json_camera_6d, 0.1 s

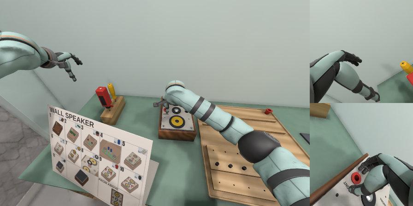R 61 30 596, 4 75 66, -11 -66 74, 42, tips 13 12 105, 18 67 105, 3 66 105. L -351 -146 490, 1 44 90, 6 90 -44, 81, tips 13 8 104, 18 -86 105, 3 -87 105. Base. Head 9 29. Camera 524, -3 -74 -67
{"right": {"position": [0.061, 0.030, 0.596], "rotation": [-0.993, 0.101, -0.055, -0.108, -0.658, 0.745], "gripper": 0.042, "thumb": [0.013, 0.012, 0.105], "index": [0.018, 0.067, 0.105], "middle": [0.003, 0.066, 0.105]}, "left": {"position": [-0.351, -0.146, 0.490], "rotation": [0.998, -0.061, 0.013, 0.061, 0.898, -0.437], "gripper": 0.081, "thumb": [0.013, 0.008, 0.104], "index": [0.018, -0.086, 0.105], "middle": [0.003, -0.087, 0.105]}, "base": [0.000, 0.000, 0.000], "head": [0.152, 0.500]}

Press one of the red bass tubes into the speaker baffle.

{"right": {"position": [0.063, 0.034, 0.585], "rotation": [-0.993, 0.100, -0.056, -0.106, -0.619, 0.778], "gripper": 0.042, "thumb": [0.013, 0.012, 0.105], "index": [0.018, 0.066, 0.105], "middle": [0.003, 0.066, 0.105]}, "left": {"position": [-0.350, -0.146, 0.490], "rotation": [0.998, -0.061, 0.014, 0.061, 0.898, -0.436], "gripper": 0.081, "thumb": [0.013, 0.008, 0.104], "index": [0.018, -0.087, 0.105], "middle": [0.003, -0.086, 0.105]}, "base": [0.000, 0.000, 0.000], "head": [0.151, 0.500]}
